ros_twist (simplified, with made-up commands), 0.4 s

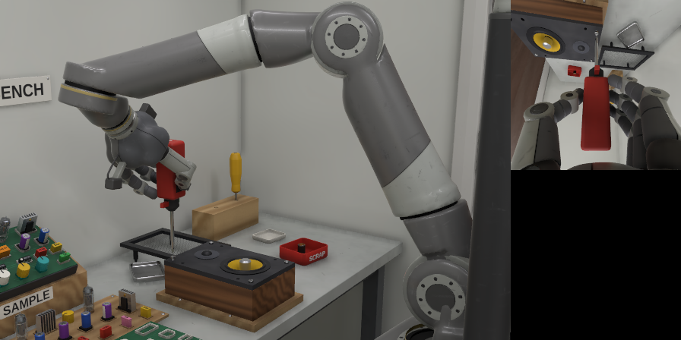R 589 92 1043, 19 -71 -68, 97 24 2, 35, tips 0 -30 174, 30 28 178, 0 29 178, -30 28 178. Base. Camera -342 869 1341, 66 -72 -23, -74 -68 1

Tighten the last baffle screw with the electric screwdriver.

twist: {linear: {x: 0.001, y: -0.003, z: -0.037}, angular: {x: 0.00, y: 0.00, z: 0.00}}
gripper: {position: 0.020}
thumb: {thumb_x: 0.000, thumb_y: 0.000, thumb_z: 0.000}
index: {index_x: 0.000, index_y: 0.000, index_z: 0.000}
middle: {middle_x: 0.000, middle_y: 0.000, middle_z: 0.000}
ring: {ring_x: 0.000, ring_y: 0.000, ring_z: 0.000}
cmd_vel: {linear: {x: 0.000, y: 0.000}, angular: {z: 0.000}}
